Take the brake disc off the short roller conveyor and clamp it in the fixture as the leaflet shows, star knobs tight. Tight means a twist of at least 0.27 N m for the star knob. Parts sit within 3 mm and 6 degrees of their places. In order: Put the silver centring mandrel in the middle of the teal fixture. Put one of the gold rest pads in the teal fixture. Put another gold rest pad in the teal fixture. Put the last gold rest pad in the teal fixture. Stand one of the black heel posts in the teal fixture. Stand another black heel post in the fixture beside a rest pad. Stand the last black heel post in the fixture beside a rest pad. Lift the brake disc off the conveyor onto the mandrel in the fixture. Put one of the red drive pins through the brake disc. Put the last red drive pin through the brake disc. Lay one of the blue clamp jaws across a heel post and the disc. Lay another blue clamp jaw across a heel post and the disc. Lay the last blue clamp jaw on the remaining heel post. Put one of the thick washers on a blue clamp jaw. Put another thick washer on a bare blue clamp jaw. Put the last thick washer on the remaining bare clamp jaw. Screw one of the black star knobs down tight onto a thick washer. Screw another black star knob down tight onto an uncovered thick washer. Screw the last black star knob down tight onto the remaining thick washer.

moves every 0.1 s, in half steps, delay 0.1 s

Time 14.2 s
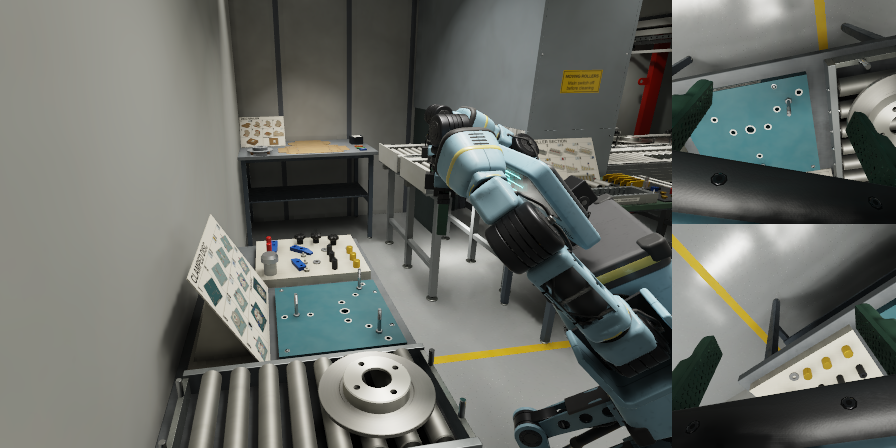C520 R578583582500600500475500403110e648560592 L560582480500600500474500404110e577564413

hold
R500496500 L500496500
R502484500e504484496 L502486500e502488500
R502470498e506466492 L502472500e504472500
R502460498e506456492 L502458498e508460500
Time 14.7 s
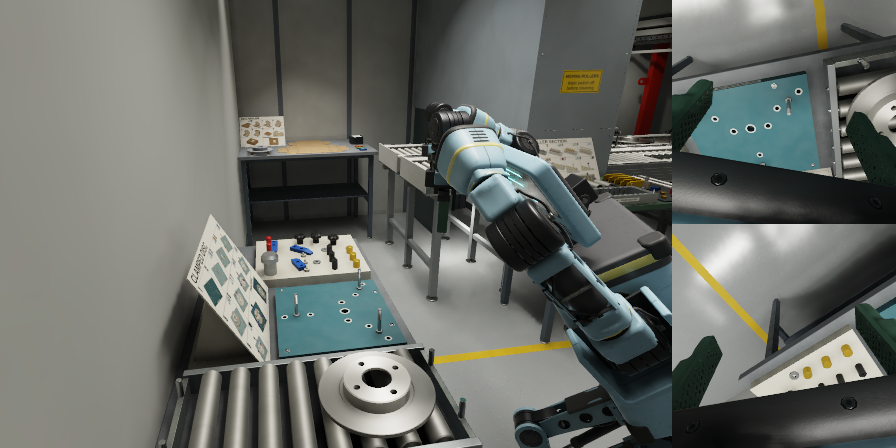C520 R579581582500600500475500403110e648559591 L560580480500600500474500404110e578563413

R502454500e502454490 L502452498500500502500e510456502
R500442500500500502500e500452486 L502444500e514452506
R500448500e500456488 L500450502e512454506
R500458500e502458492 L500456500e510458504
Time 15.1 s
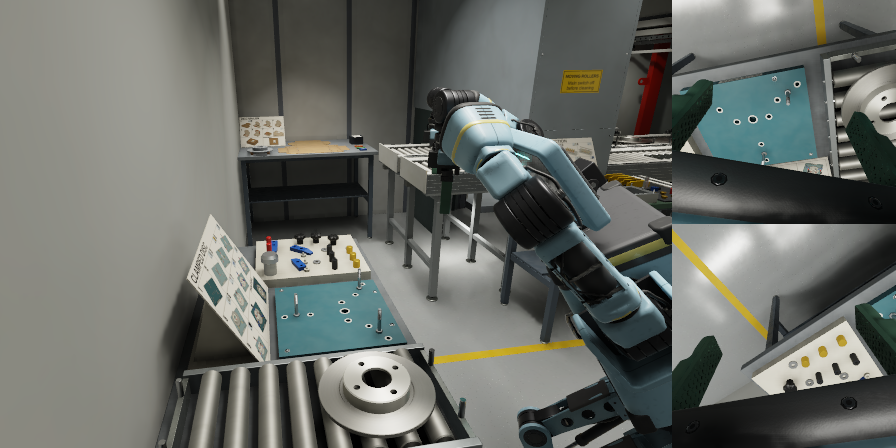C520 R579569582499600500475500403110e649549589 L561568480499600501474500404110e580553414

R500462502e500460494 L500460500e508460500
R500460500e500460494 L500460500e508460500
R500460500e500460494 L500462500e506462500
R500458500e500460496 L500458500e508458502
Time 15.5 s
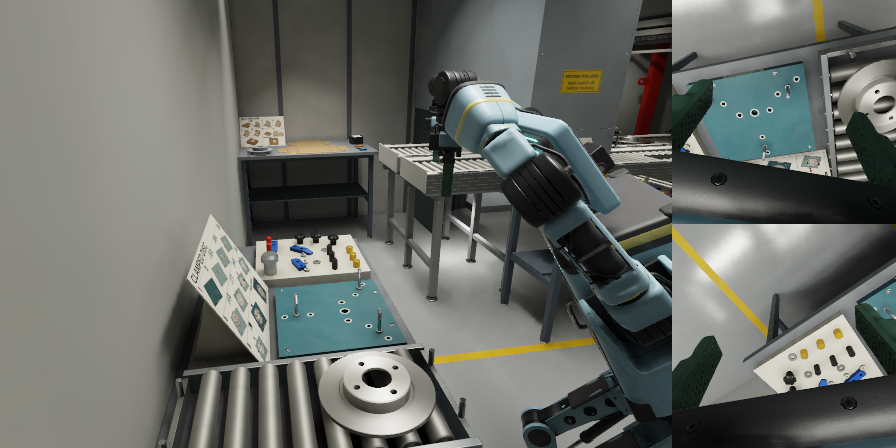C520 R579560582499600500475500403110e649540587 L561559479499600500474500404110e582544415

R500458500e500462498 L500458500e508458502
R500462500e498464500 L500460500e506460500
R500460500e498464500 L498460500e506460502
R498464500e498464502 L498464500e504462502
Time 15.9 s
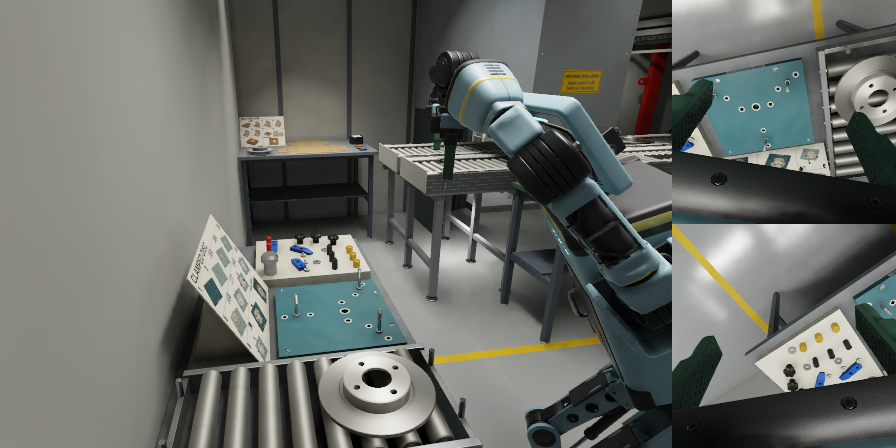C520 R579551582499600500475500403110e649531587 L561550479499600500474500404110e584534415

R496476500e498468504 L498476502e500466496
R496492502500500498500e498482506 L496490502500500498500e498480496
R496502502 L496500500
L498504500
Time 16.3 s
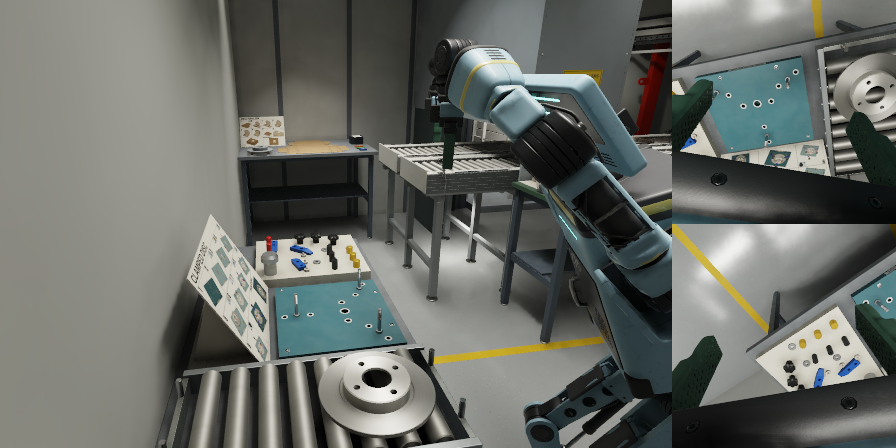C520 R578547582500600500475500403110e648524587 L560546480500600500474500404110e584527415

hold
hold
hold
L500498500 B503500504
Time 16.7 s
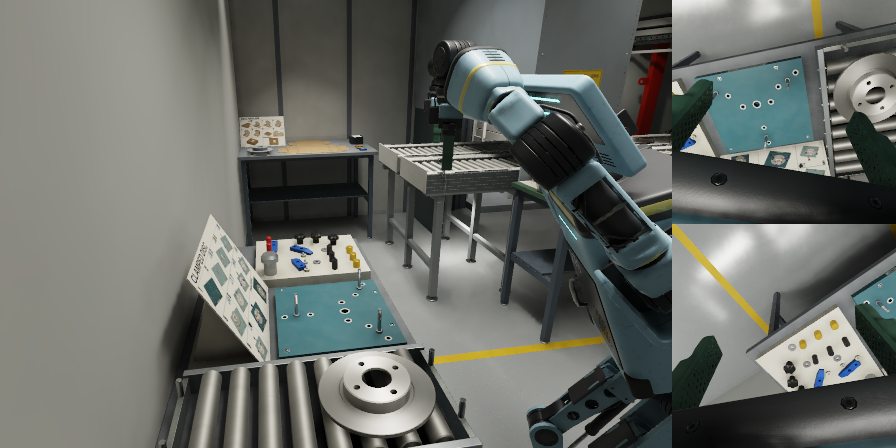C520 R578547582500600500475500403110e648525588 L560546480500600500474500404110e584528415

B511498514
B522497529
B533496544
B542495555
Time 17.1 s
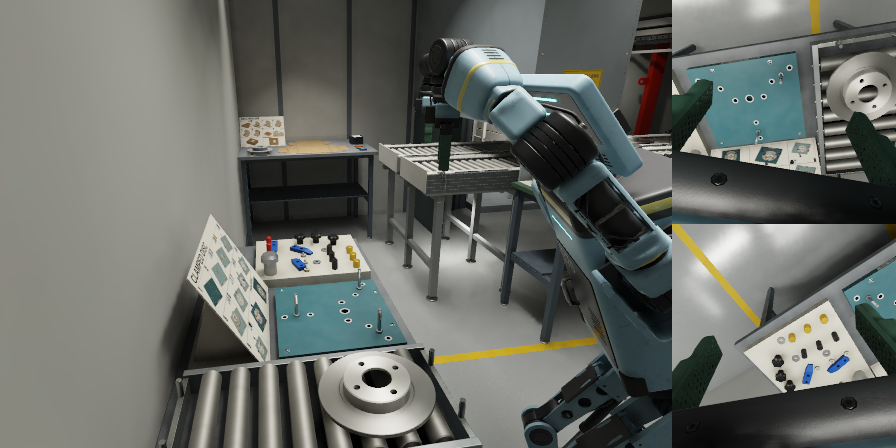C520 R567546578499600500481500402110e639524588 L555545475500600500480500402110e582528413

B548495563
B552495568
B553495570
B551495568
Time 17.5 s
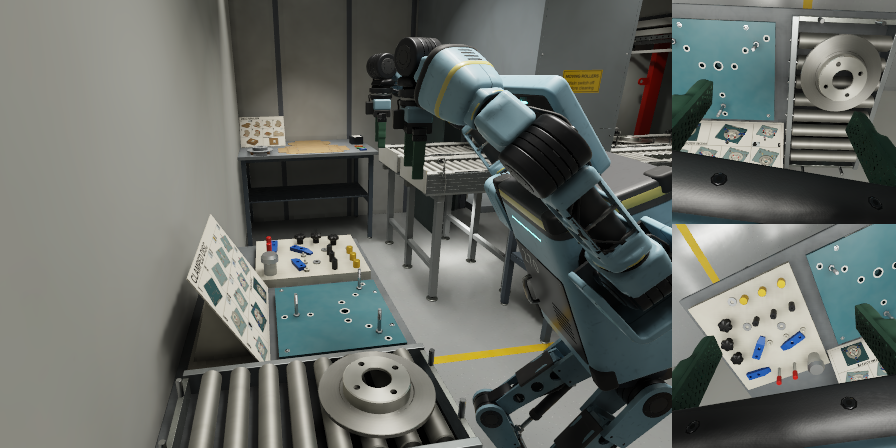C520 R521547559499600500503500400110e586524584 L533546456500600500502500400110e574528400

B546495561
B539495552
B530496540
B519498526
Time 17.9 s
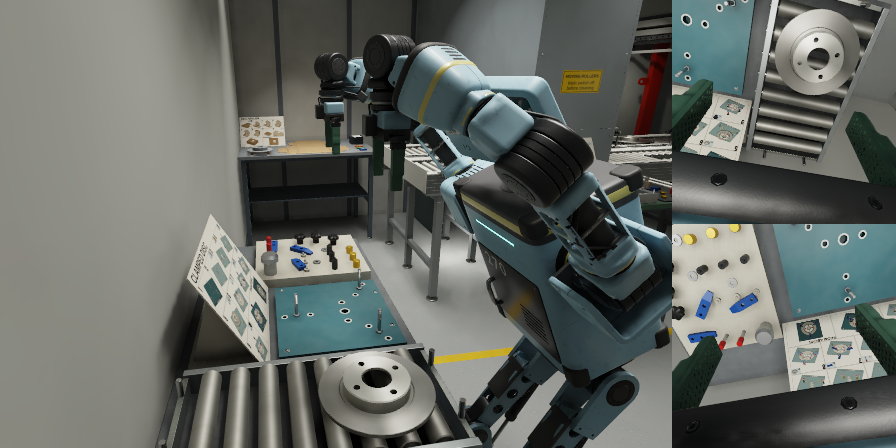C520 R493547540500600500518500402110e558524576 L521546440500600500517500402110e571528393

B508499511
hold
hold
hold
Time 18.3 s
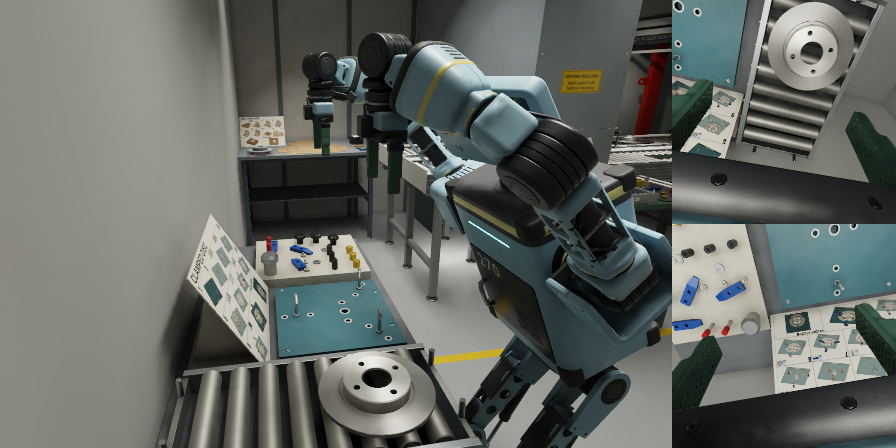C520 R489547535499600500522500402110e548524572 L519546436500600500521500402110e570528390

hold
hold
hold
hold
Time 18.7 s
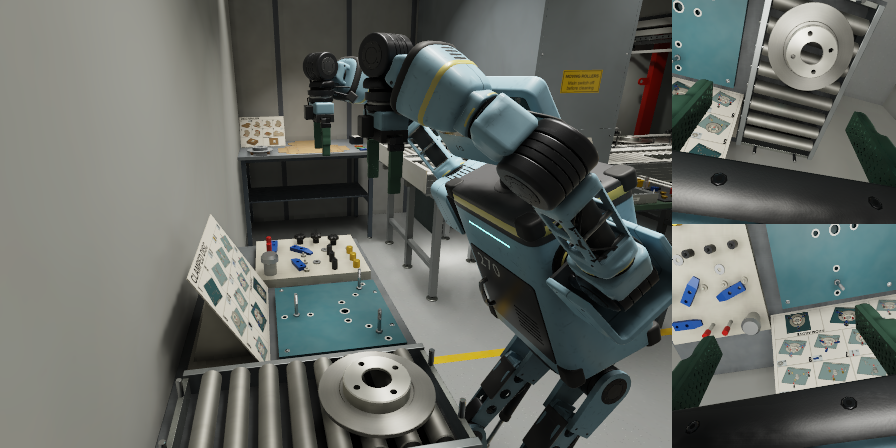C520 R489547535499600500521500402110e549524572 L519546436500600500520500402110e570528390

L503518490502486496500
L505538478502472492500
L506552469503464490500
L507556467505458491500
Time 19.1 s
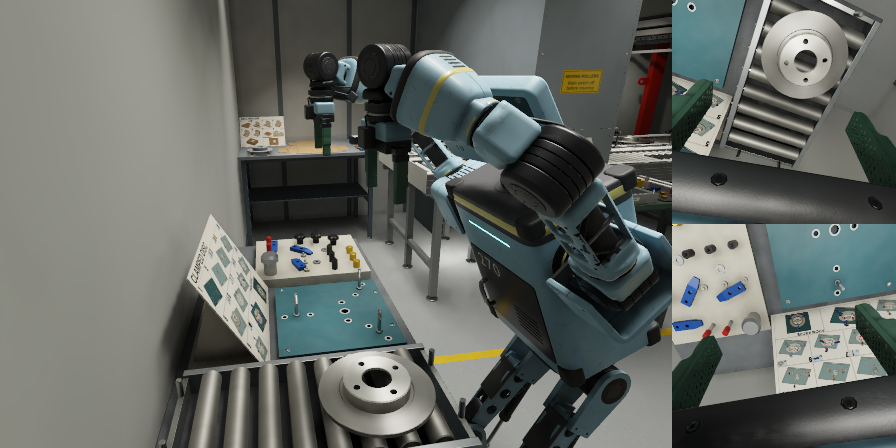C520 R489547536499600500522500402110e549524572 L520551433504600502534500406110e570529386

L509558466506454489500
L509560466507454488500e516524450
L508560465508454490500e521522450
L508560465509454491500e522526448
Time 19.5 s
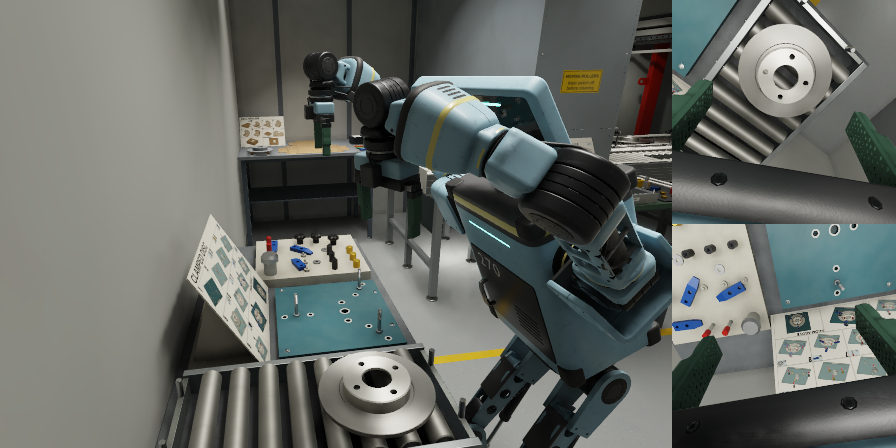C520 R489547535499600500522500402110e549524572 L522565426510599508564500423110e572535375

L507560467509454491500
L506560469511454492500
L504560468512456495500
L505560466512456495500
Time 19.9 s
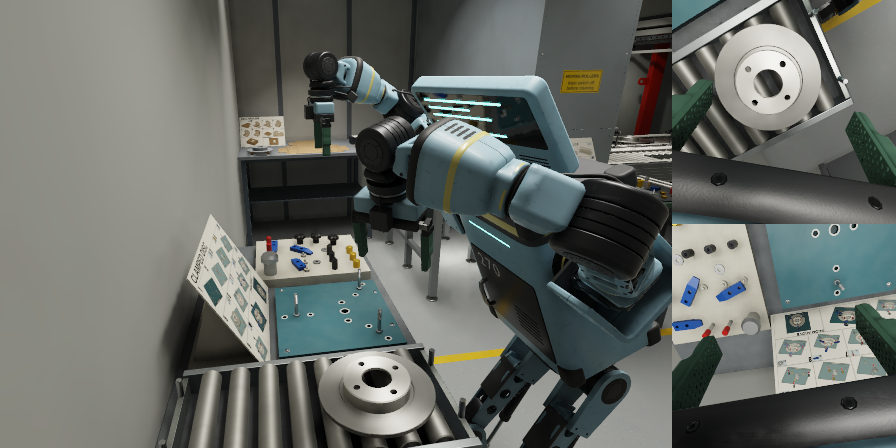C520 R489547535499600500522500402110e549524572 L523578418511597520587500451110e577541364

L505560466512454495500e537530454
L504560468511454497500
L504558468510456499500
L502560467512456500500
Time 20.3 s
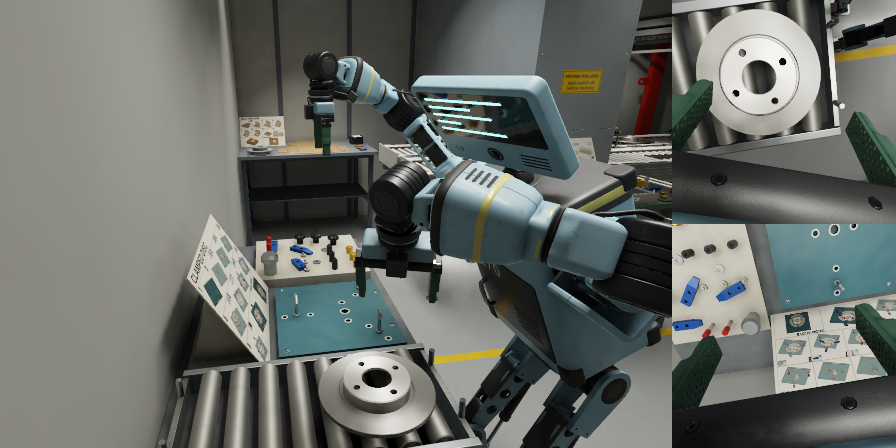C520 R489547535499600500522500402110e549524572 L524593410503595532599500488110e587551351

L500560466513454500500
L500558466513454500500
L502556467511456501500
L500552470510460503500e546530475
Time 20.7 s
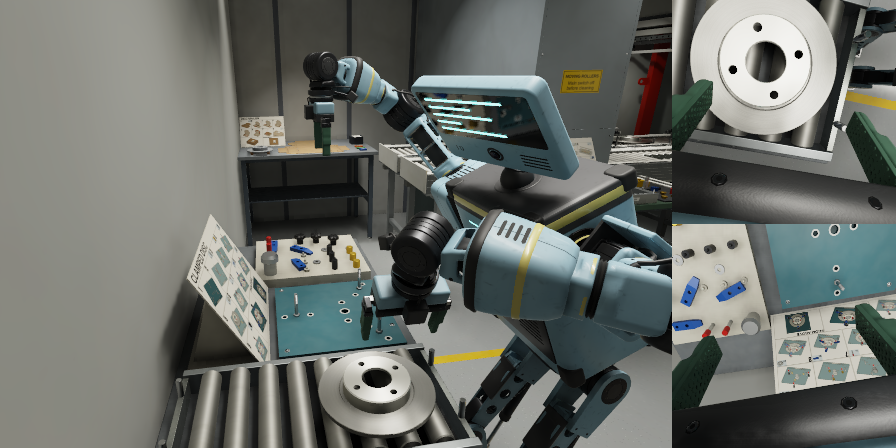C520 R489547535499600500522500402110e549524572 L524605403492591540598500520110e595558344

L501540478508470502500e534518484
L500526484505480503500e525516488
L500512491502490501500
hold
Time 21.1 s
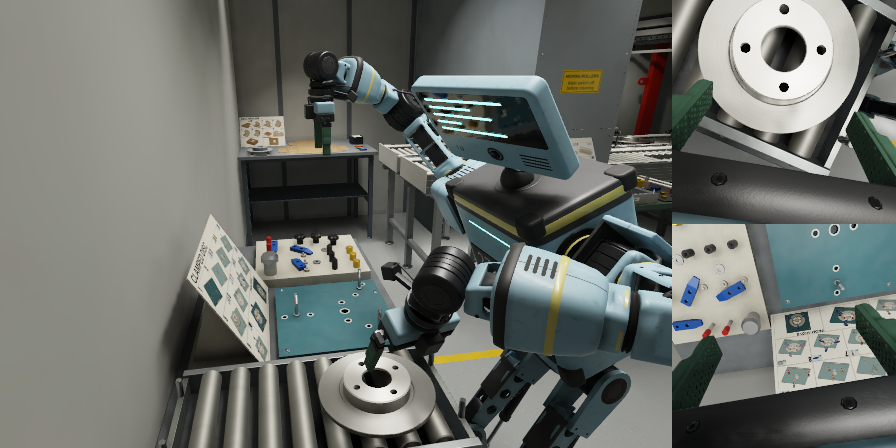C520 R489547535499600500522500402110e549524572 L524613399482589542592500540110e603564340

L500500500500500500500
hold
E498500
E482503
E453508
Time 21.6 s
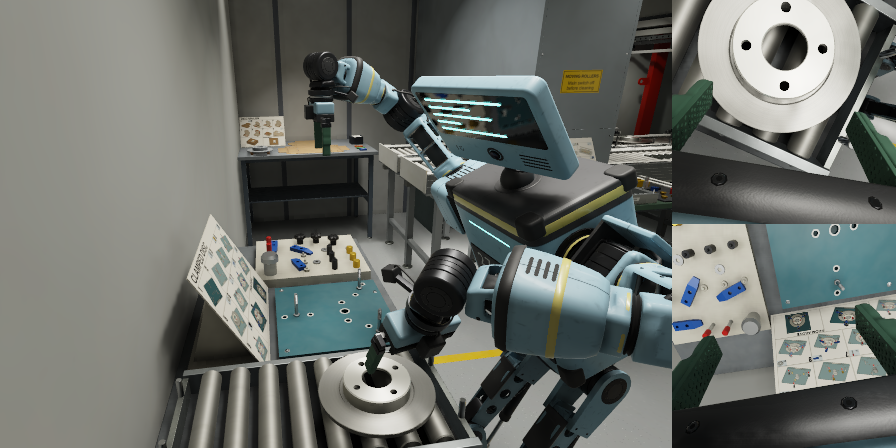C520 R489547535499600500522500402110e549524572 L524613398482589542592500540110e603564339

E419513
E392517
E381519
E389518
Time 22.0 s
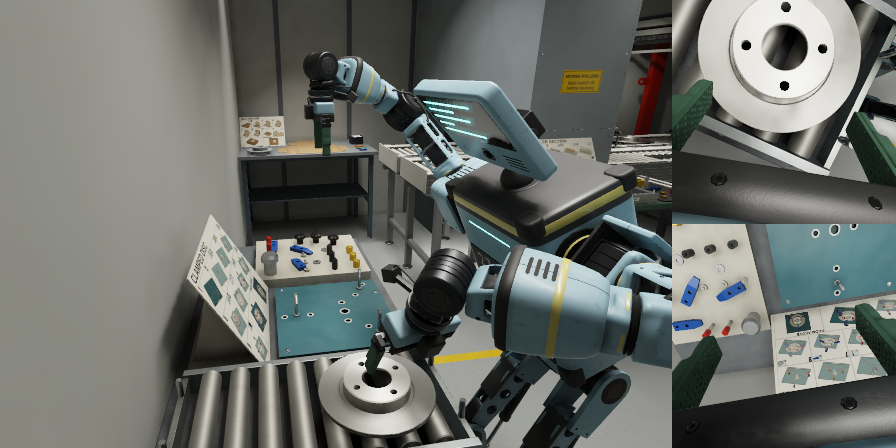C520 R489547535499600500522500402110e549524572 L524613398482589542592500540110e603564339

E413514
E448509
hold
hold
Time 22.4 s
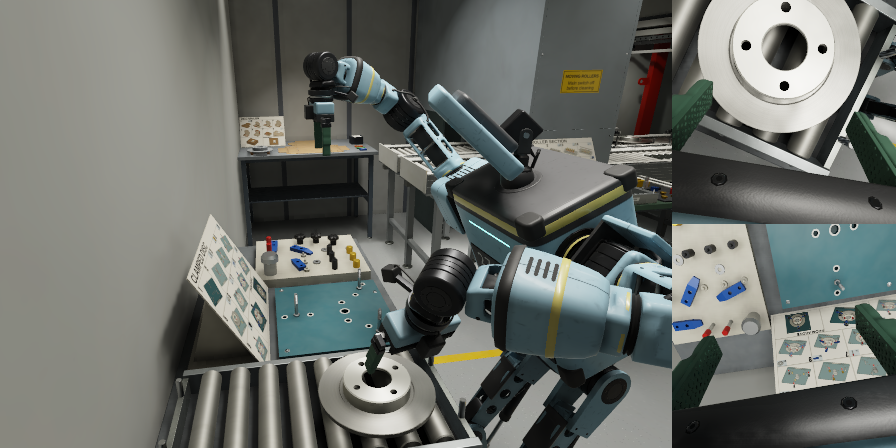C520 R489547535499600500522500402110e549524572 L524613398482589542592500540110e603564339

hold
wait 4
R500500502
R499500506
R498500511499498502500
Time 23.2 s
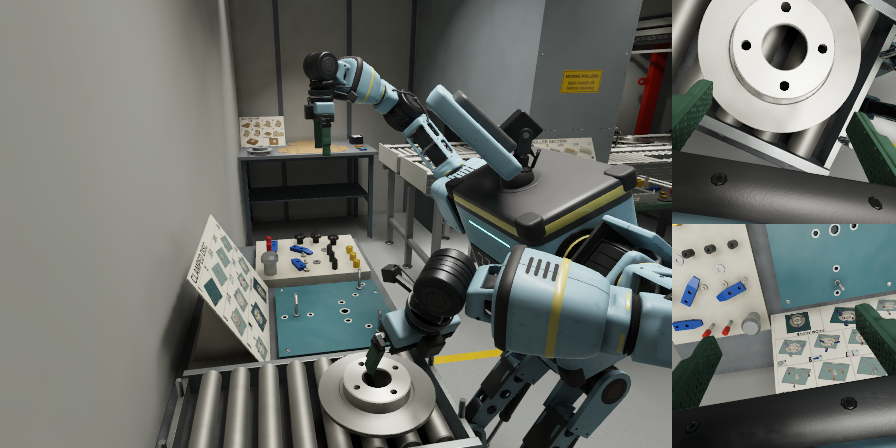C520 R489547536499600500522500402110e549524572 L524613398482589542592500540110e603564339

R499500515e511498510
R501498520497498503500e515494511
R500498527497498503500e518496516
R499500531497496505500e519498520
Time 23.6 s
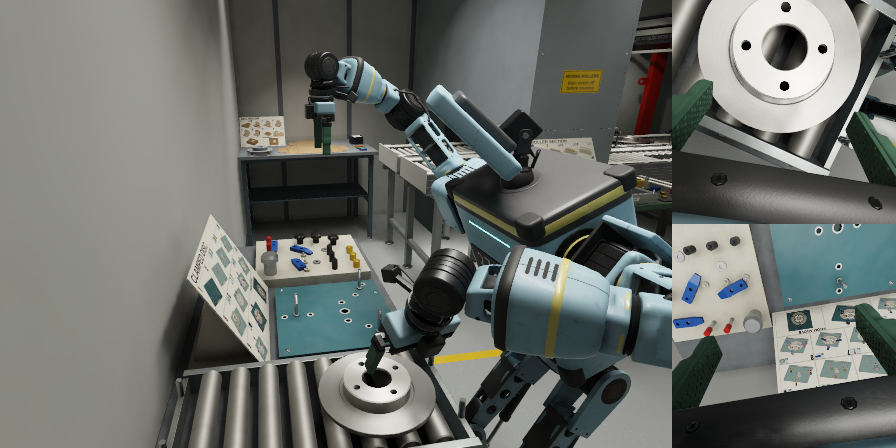C520 R489547539498600499523499403110e551524574 L524613398482589542592500540110e603564339

R500502535495496505500e522498524
R502502541495496505500e525498527
R501502547493494506500e527500528
R501504549493494506500e530502530
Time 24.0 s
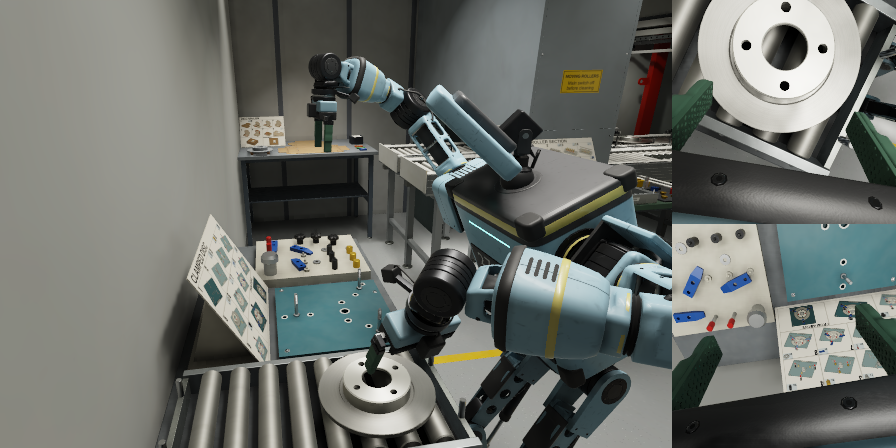C520 R489547547494600495526497403110e555524580 L524613398482589542592500540110e603564339

R502508553494494508500e533504533
R505510556492492508500e536504537
R506514560490492509500e538508540
R507518562488492509500e540512540
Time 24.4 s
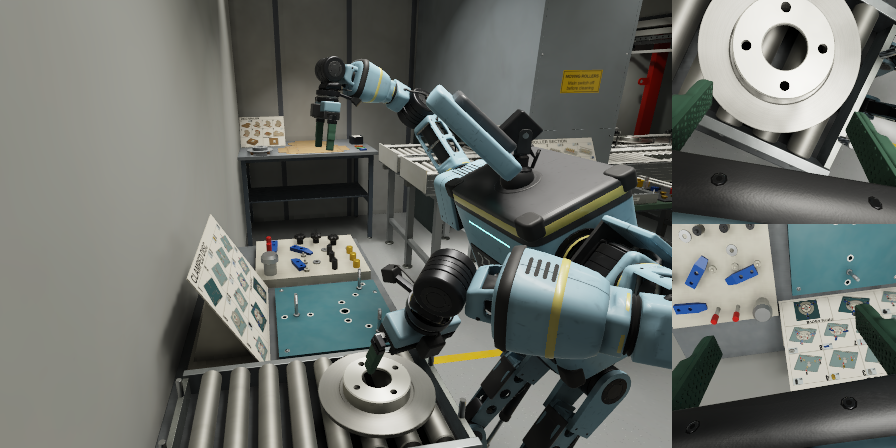C520 R490549560488599487532492406110e565525589 L524613398482589542592500540110e603564339

R507524562488490509500e540516540
R509530562488490511500e541520542
R508534560486490511500e541524544
R510540557484488512500e539530542
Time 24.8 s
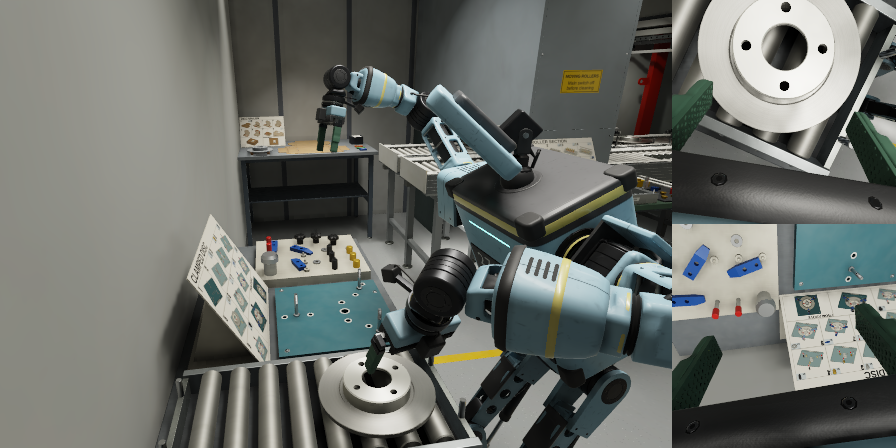C520 R491554572483596478539487409110e572528596 L524613398482589542592500540110e603564339

R511546553485486514500e539532542
R510554549483486514500e537538543
R506558544483486514500e534544541
R503566538484486518500e529556544
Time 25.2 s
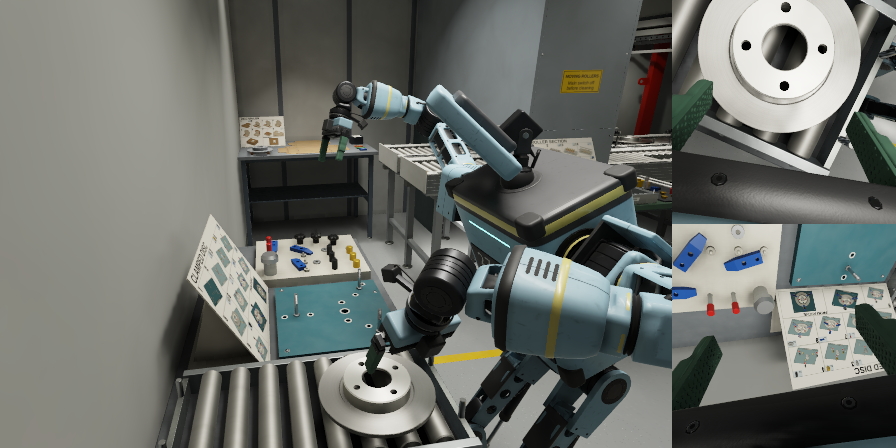C520 R493566585475589462551479417110e582538608 L524613398482589542592500540110e603564339

R495572532485486522500e524572548
R483572525487486524500e511588547
R473568517491488523500e496596542
R466566514494494518500e485598532
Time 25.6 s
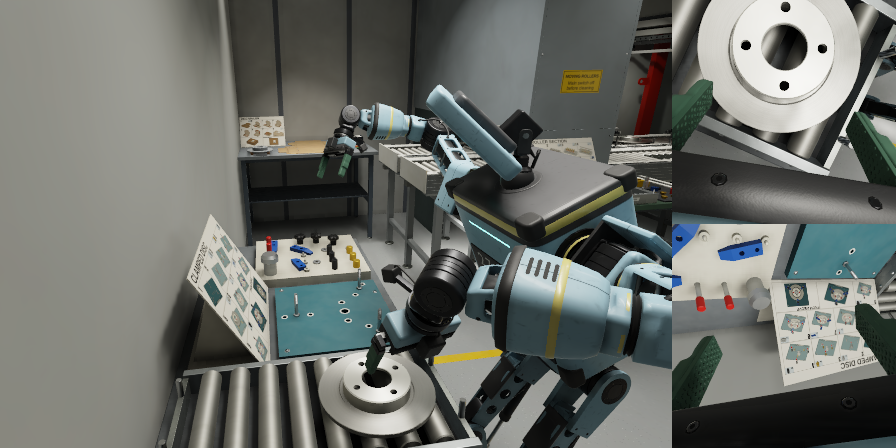C520 R492580592467581451562480424110e585551616 L524613398482589542592500540110e603564339

R467566516494500508500e478592522
R470572522491504498500e464586513
R470574522491504490500e460578503
R470578511492504485500e452570497
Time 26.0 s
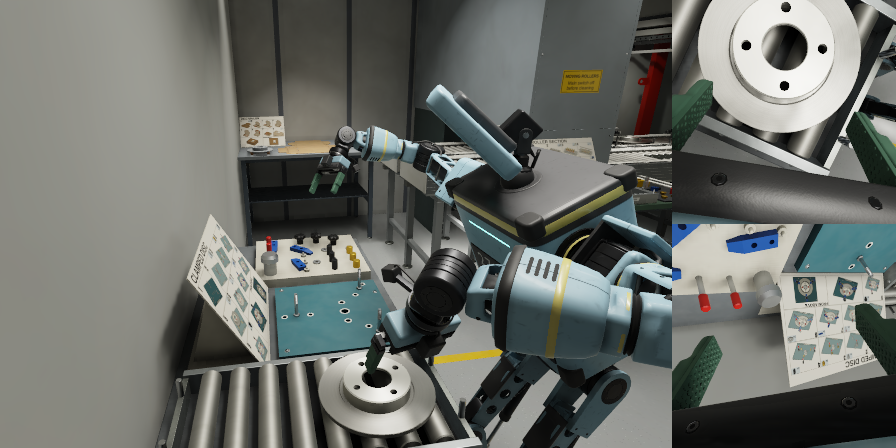C520 R485595596462575446565480427110e580572622 L524613398482589542592500540110e603564339

R467574498496502484500e448564490
R466570486498500484500e441556483
R463560474500496484500e437542476
R461554464504494483500e431532469
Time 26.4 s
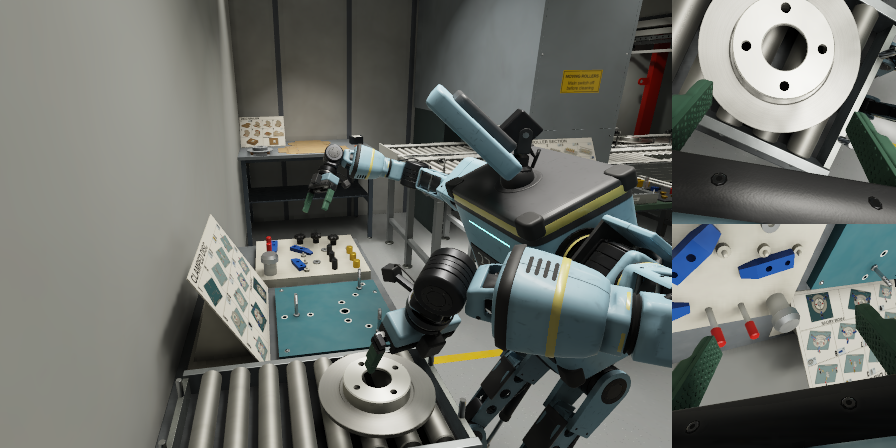C520 R476613595472577442561468427110e565589618 L524613398482589542592500540110e603564339

R459542456508494484500e432522465
R460530454511492485500e433512460
R463522455513492487500e434504458
R463512455516492488500e438496455
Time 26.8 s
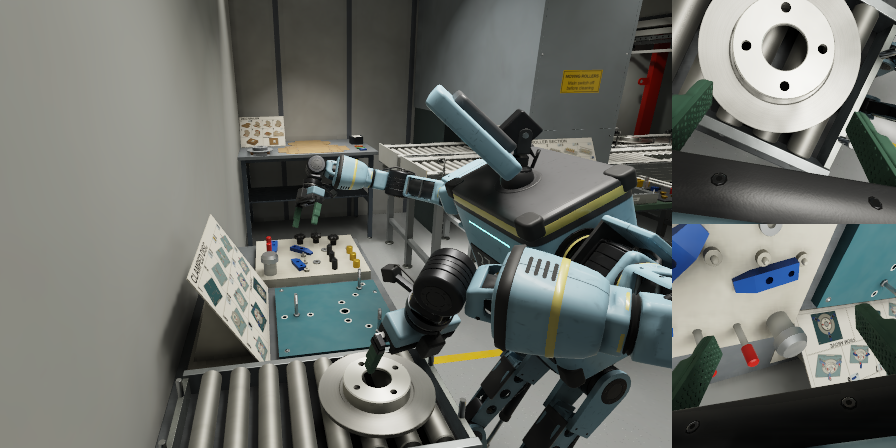C520 R468621587483582445561465429110e553592612 L524613398482589542592500540110e603564339

R465502457518492490500e442486454
R467494458519494491500e446480455
R468484462521494493500e452476454
R471478466523494494500e454470453
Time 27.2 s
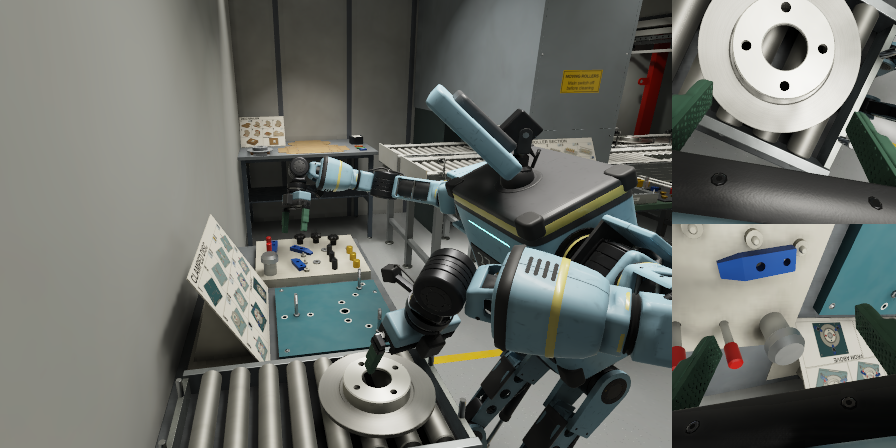C520 R461622577494589455562468428110e539589601 L524613398482589542592500540110e603564339

R475474471524494496500e461466456
R477472475522494499500e466466459
R478474478525494500500e470466460
R482480484525492500500e475470463
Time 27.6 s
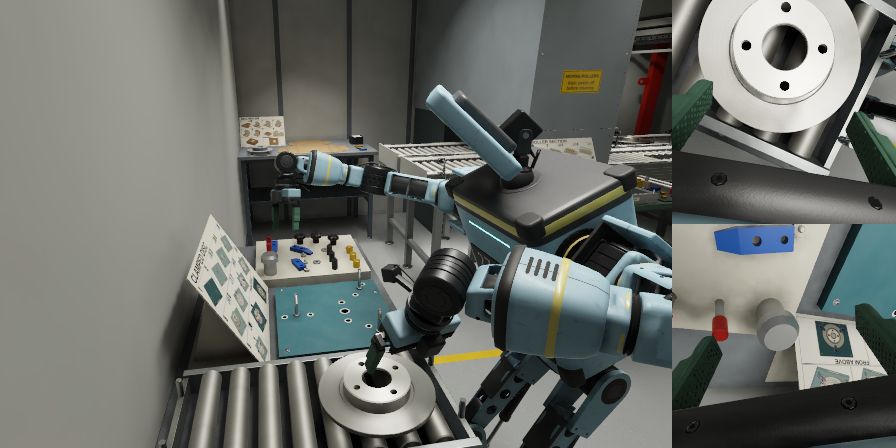C520 R454616570498597474565481426110e529580589 L524613398482589542592500540110e603564339

R485486489521490501500e478476468
R486492493519488502500e488480474
R489496496517488502500e487482479
R491500498515490501500e490488482
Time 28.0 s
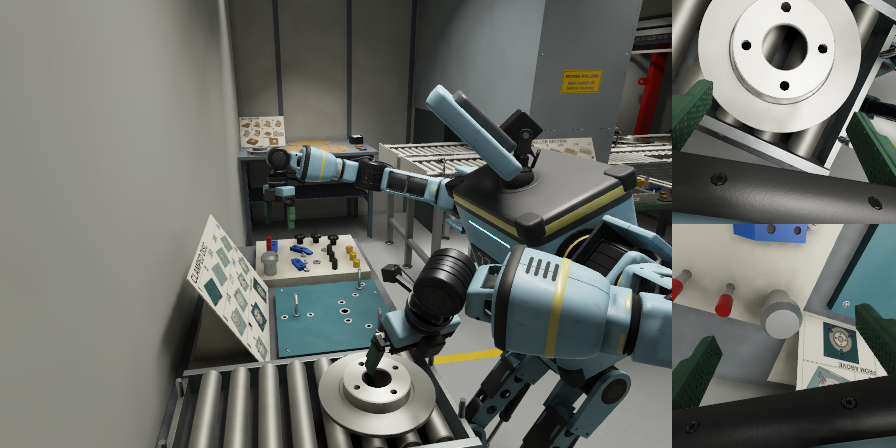C520 R451613568499599488570492429110e526576584 L524613398482589542592500540110e603564339

R494498499512490499500e492488483
R496498499510492500500
R496498499507494502500
R496502501504496501500
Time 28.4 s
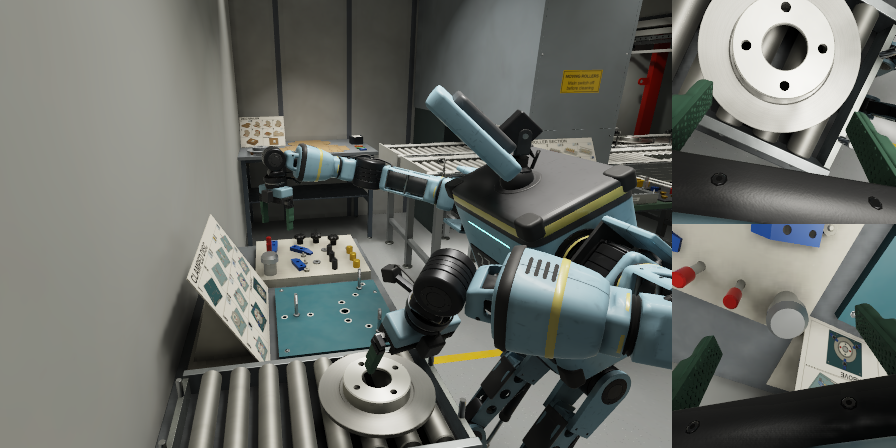C520 R449612567499600498575499434110e524574581 L524613398482589542592500540110e603564339

hold
R500500500
hold
hold
hold
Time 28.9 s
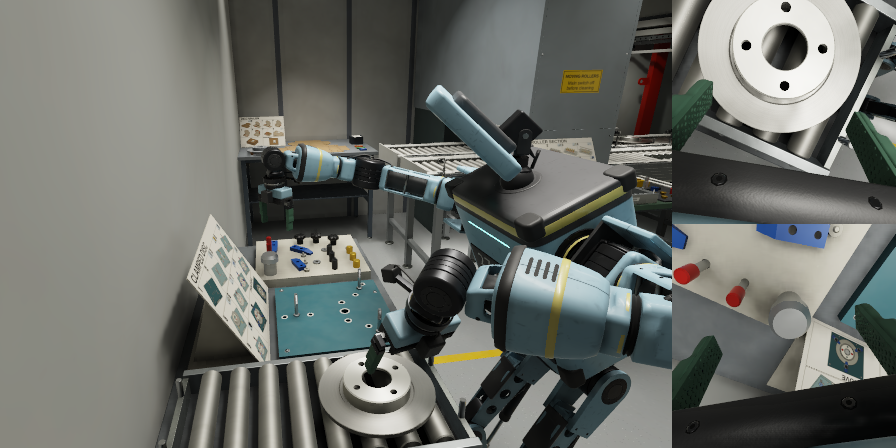C520 R449612568499600500576500435110e524574580 L524613398482589542592500540110e603564339

R492516494502500500466
R484534485
R478552478
R477562475
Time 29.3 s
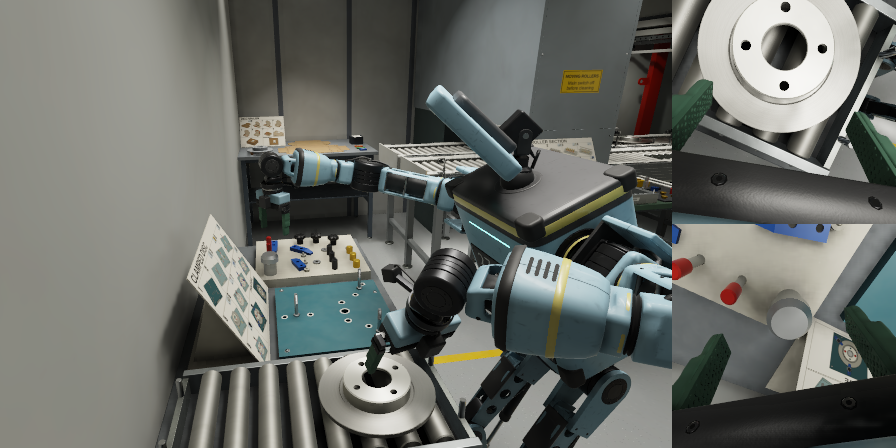C520 R447618565500600501576501435088e522575578 L524613398482589542592500540110e603564339

R480574476
R483576481500500500500
R491566490
R497550497e500516498
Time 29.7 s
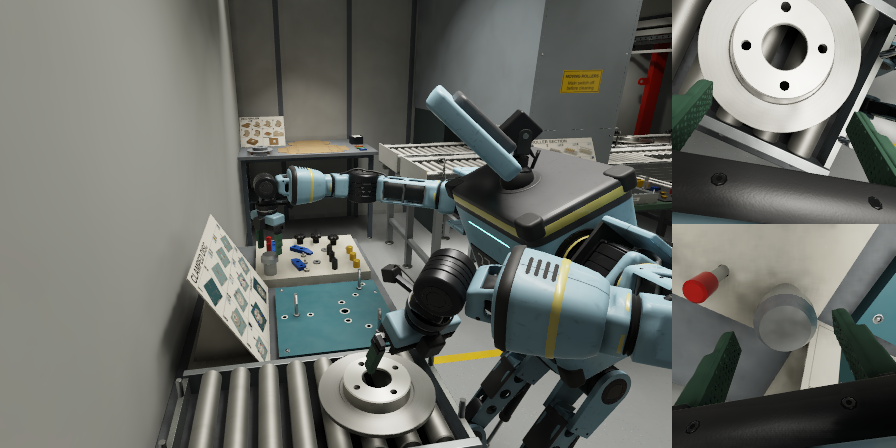C520 R443635560500600501576500435076e519584571 L524613398482589542592500540110e603564339

R500534502
R500520502
R500514500
R500508500
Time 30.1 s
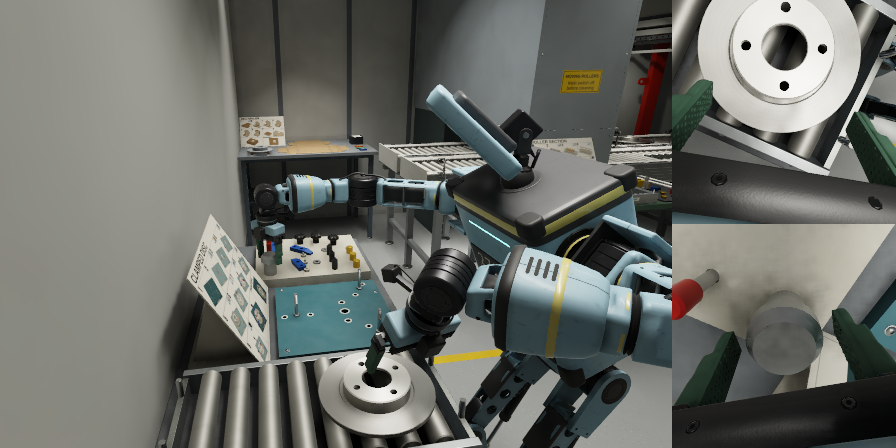C520 R443641561500600501576501435076e519586571 L524613398482589542592500540110e603564339

hold
hold
R500500500500500500467
hold
hold
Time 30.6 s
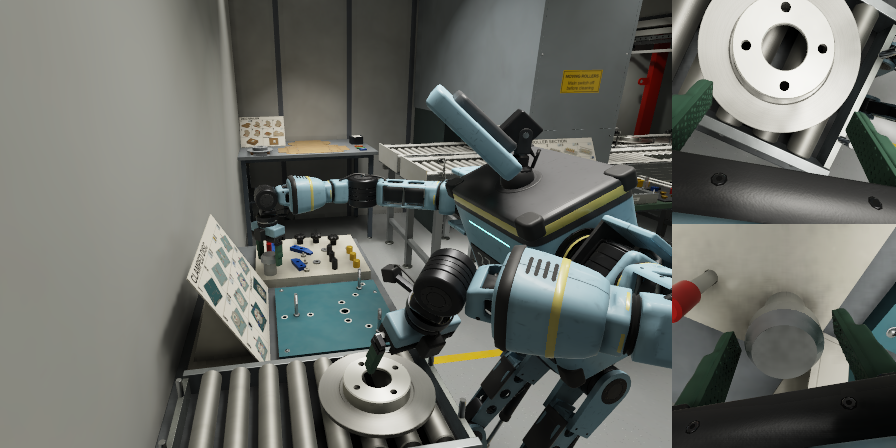C520 R443641561500600501576501435076e519586571 L524613398482589542592500540110e603564339

hold
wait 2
R500496500
R500482500
R502464500
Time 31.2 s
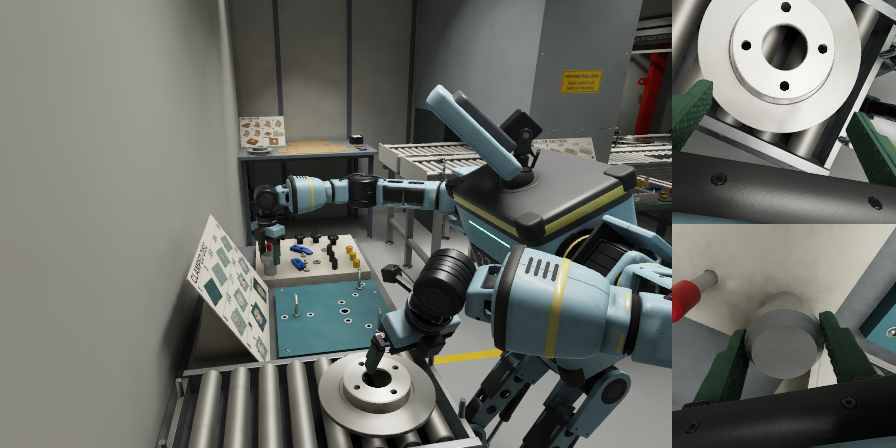C520 R443641561500600501576501435057e519586571 L524613398482589542592500540110e603564339

R503438495
R510420489
R529434468
R552458451
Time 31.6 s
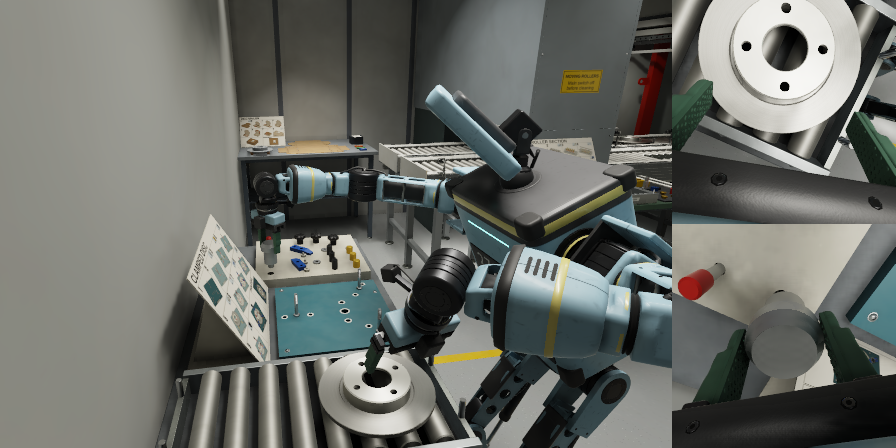C520 R444629559500600501576501435057e520582573 L524613399482589542592500540110e603564339

R566476441e524492548
R569480436e524492541
R572488431e515496527
R574492429e516500523
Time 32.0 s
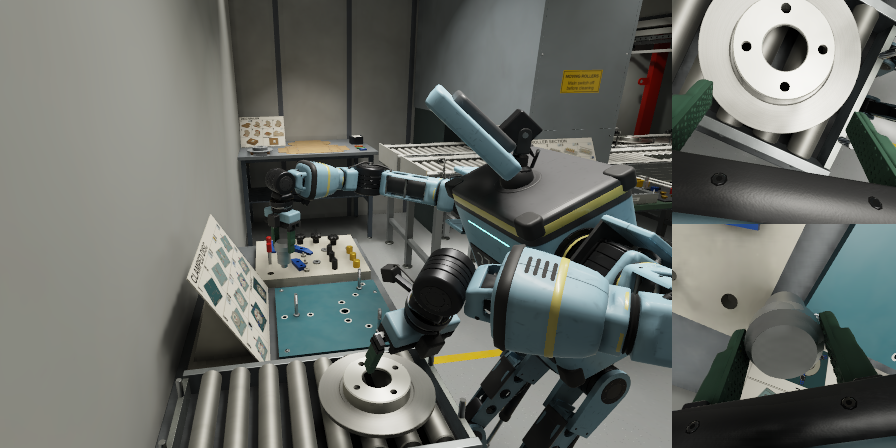C520 R458625546499600501576501435057e525580583 L524613399482589542592500540110e603564339

R572490431e510498514
R573496433e506498509
R572496431498500499500e500496500
R572494431e497498495
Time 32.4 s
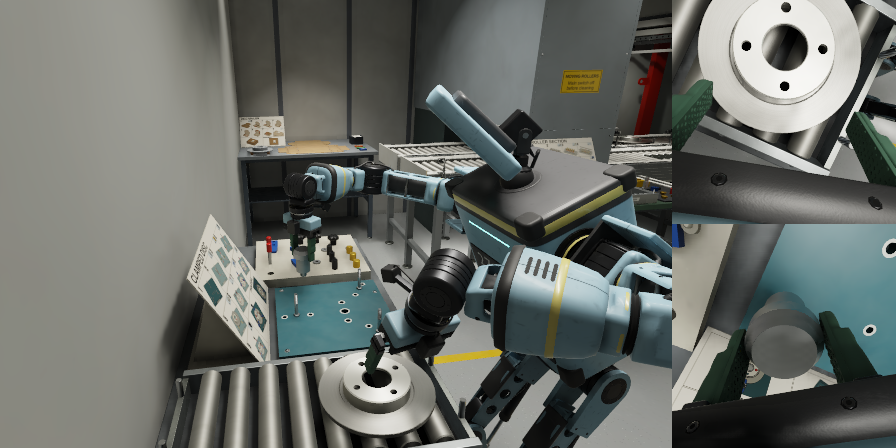C520 R474625531499600501576501435057e527580586 L524613399482589542592500540110e603564339

R574494431e493498489
R574496431e490496484
R572500431e486498477
R570502432e486498475
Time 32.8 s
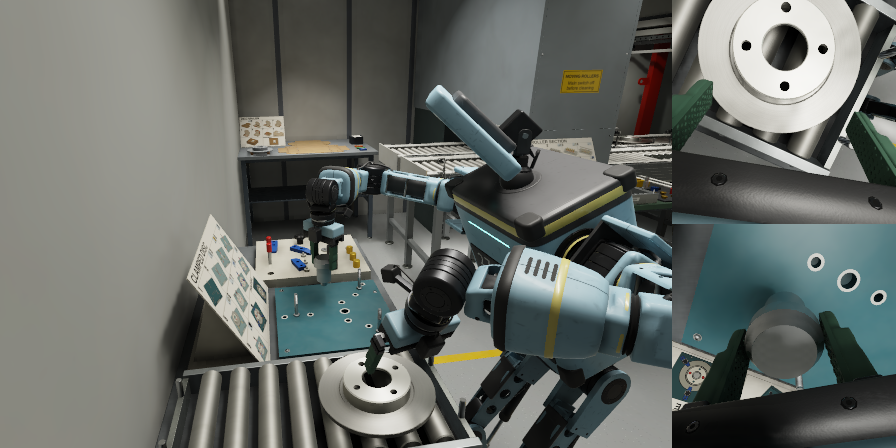C520 R490626516499600501576501435057e526579584 L524613398482589542592500540110e603564339

R562510440e486500475
R550522453e486508475
R530528472e490516482
R511526487e496512493
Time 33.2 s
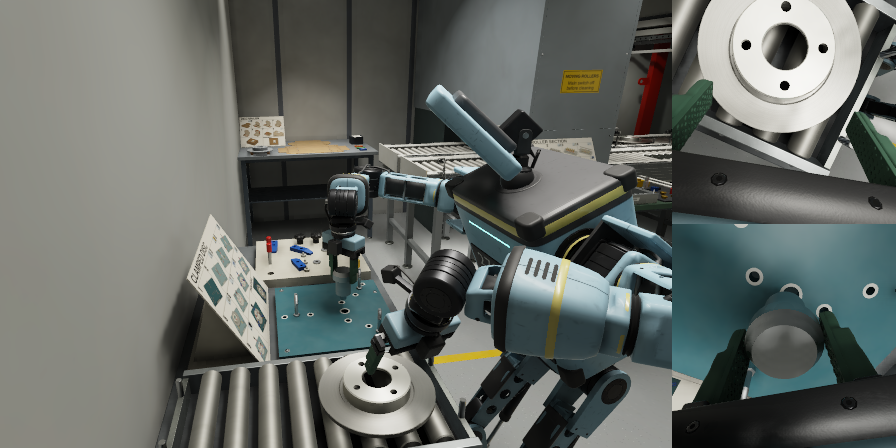C520 R502630504499600501576501435057e523580579 L524613398482589542592500540110e603564339

R502520500e500508500
R500510502e500504502 L500500500
R502502500e500502500
Re500498500
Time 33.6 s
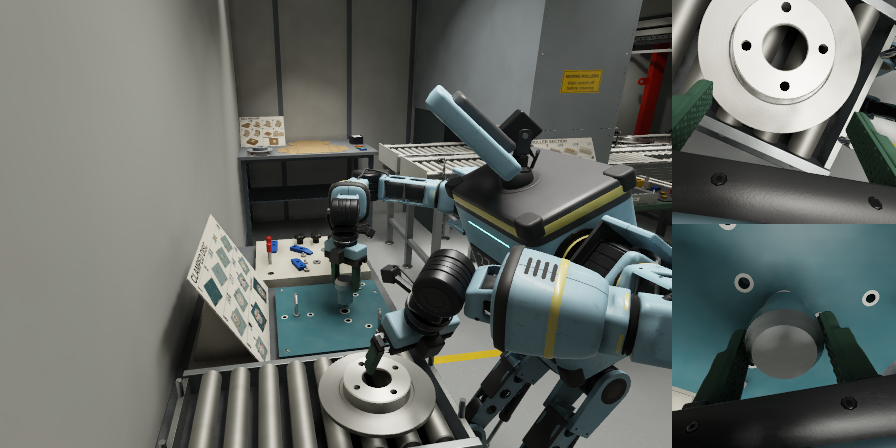C520 R503635504499600501576501435057e522583578 L524613398482589542592500540110e603564339

hold
hold
R499508502
R499522502
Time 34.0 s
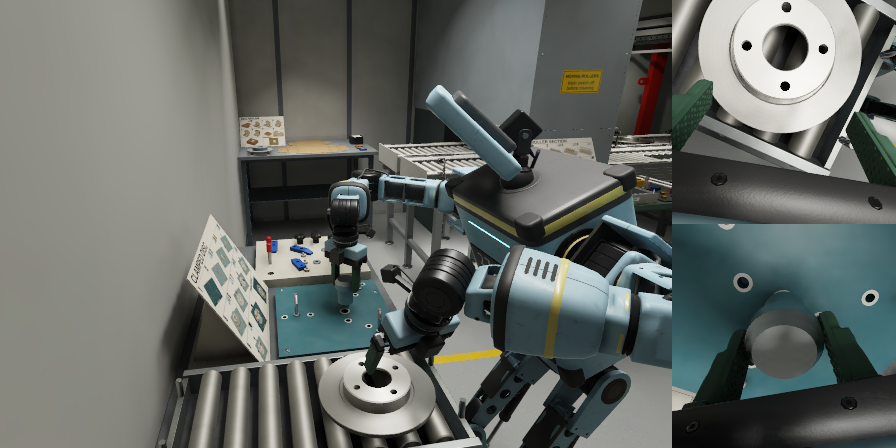C520 R502636504499600500576501435057e522584578 L524613398482589542592500540110e603564339

R499528502
R498522500
R502518500
R502508500
